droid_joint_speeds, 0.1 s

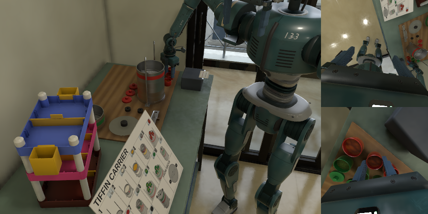R joints 58 116 -122 98 -79 29 -25, 58 -607 40, -1 -1 -100, 5 100 -1, 45. L joints 153 10 -111 77 -29 100 -120, 352 16 587, 0 0 -100, 0 -100 0, 110. Torso joints 499. Base. Camera 1080 488 916, -53 -61 -60, -75 66 -1

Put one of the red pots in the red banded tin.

[0.06, 0.30, 0.23, 0.20, -0.15, 0.31, 0.02, 0.64, 0.01, 0.02, 0.00, 0.04, 0.00, -0.02, 0.01, 0.00, 0.005, 0.000, 0.000, 0.00]
